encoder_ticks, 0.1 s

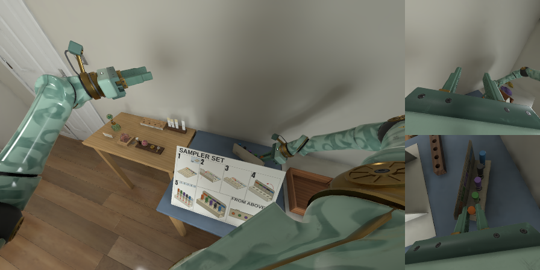R joints 37 83 -89 78 -20 30 -115, 340 -531 81, 47 34 -82, 59 -81 0, 15. L joints 67 10 -42 71 132 -60 142, 566 -84 537, 7 -100 3, -100 -7 5, 50. Torso joints 437. Base. Head -28 45. Camera 108 -39 697, 62 -33 -71, -47 -88 0
2474,2994,1037,2938,1822,2385,734,15,2812,2158,1573,2852,3552,1368,3662,50,437,0,0,2048,1730,2560

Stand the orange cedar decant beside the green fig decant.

2468,2985,1040,2927,1830,2386,725,9,2812,2159,1574,2852,3552,1368,3662,50,437,0,0,2048,1730,2560
